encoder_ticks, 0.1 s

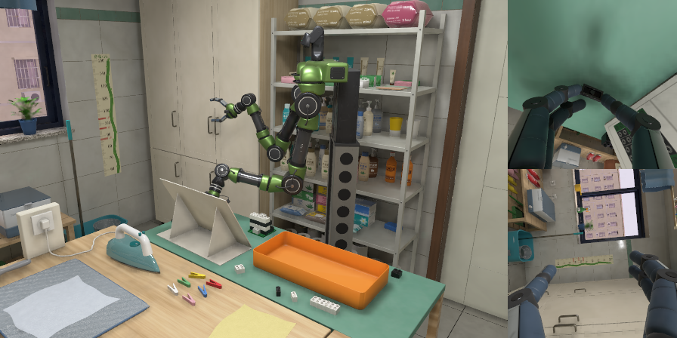R joints 14 17 139 0 -106 0, 608 -355 465, 97 -24 0, 0 0 100, 106, tips 0 -63 146, 12 61 147, -12 61 147. L joints -5 3 99 -33 -84 -93, 550 223 25, 24 -14 -96, 22 97 -8, 22, tips 0 20 145, 12 -23 147, -12 -16 145. Torso joints 622. Base. Camera 200 2078 840, 7 -95 -29, -100 -7 0
2211,2243,3634,2049,840,2047,106,0,-63,146,12,61,147,-12,61,147,1989,2084,3173,1668,1093,985,22,0,20,145,12,-23,147,-12,-16,145,622,0,0,2048

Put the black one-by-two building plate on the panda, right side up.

2210,2243,3632,2048,841,2047,106,0,-63,146,12,61,147,-12,61,147,2030,2002,3235,1730,1242,1043,8,0,16,143,12,-14,145,-12,-15,145,622,0,0,2048
